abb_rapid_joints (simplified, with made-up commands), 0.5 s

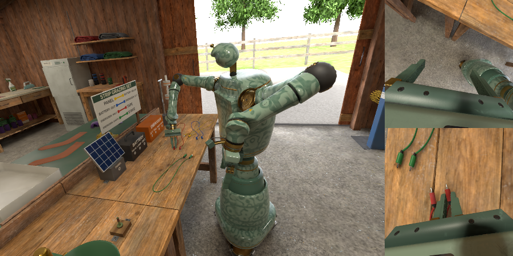R joints -66 142 29 108 126 -13 -44, 444 -180 19, 9 48 -87, 98 -20 -1, 11. L joints 37 124 -48 131 121 -54 11, 317 455 198, 23 -8 -97, -30 -95 1, 110. Torso joints 307. Base. Camera 532 1038 669, -17 -90 -40, -97 22 -9
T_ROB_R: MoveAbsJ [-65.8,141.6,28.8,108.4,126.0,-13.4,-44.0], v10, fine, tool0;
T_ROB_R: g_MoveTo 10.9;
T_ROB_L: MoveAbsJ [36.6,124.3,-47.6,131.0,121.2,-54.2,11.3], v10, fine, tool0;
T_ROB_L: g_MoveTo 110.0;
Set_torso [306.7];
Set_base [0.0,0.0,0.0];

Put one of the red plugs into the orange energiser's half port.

T_ROB_R: MoveAbsJ [-55.2,139.1,28.5,114.2,128.9,-20.5,-39.2], v150, fine, tool0;
T_ROB_R: g_MoveTo 0.0;
Set_base [-0.1,0.0,0.0];
